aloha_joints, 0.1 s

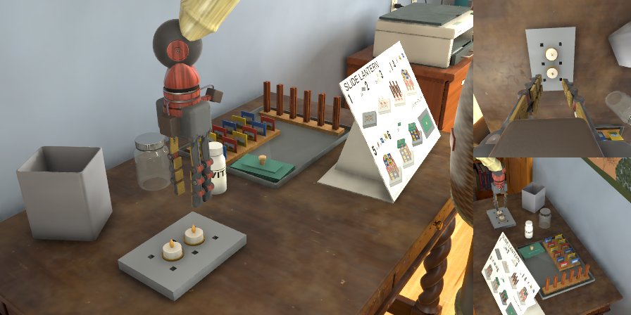R joints -23 50 27 62 0 41 -45, 686 274 144, 0 0 -100, 93 -38 0, 46. Torso joints 399. Base. Camera 350 1041 629, 27 -85 -45, -96 -28 -3
[-0.394, 0.864, 0.474, 1.074, 0.001, 0.724, -0.791, 0.35, 0.399, 0.000, 0.000, 0.000]

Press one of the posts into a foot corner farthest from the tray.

[-0.366, 0.764, 0.484, 1.147, 0.010, 0.748, -0.782, 0.26, 0.399, 0.000, 0.000, 0.000]
